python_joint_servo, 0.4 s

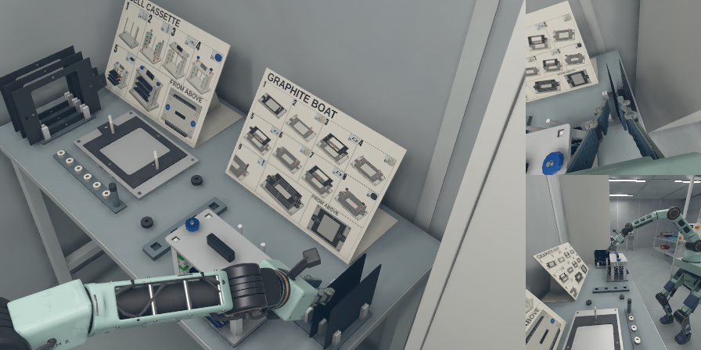R joints 14 39 -15 75 40 28 -40, 759 -270 174, 69 -14 -71, -19 -98 0, 20. Torso joints 325. Base. Camera 146 -544 1135, 59 39 -70, 56 -83 1
arm.servo_j([0.243, 0.682, -0.268, 1.308, 0.695, 0.481, -0.702])
arm.gripper.move(0.020)
torso.move(0.325)
base.move(0.000, 0.000, 0.000)

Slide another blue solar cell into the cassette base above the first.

arm.servo_j([0.250, 0.738, -0.259, 1.256, 0.700, 0.470, -0.698])
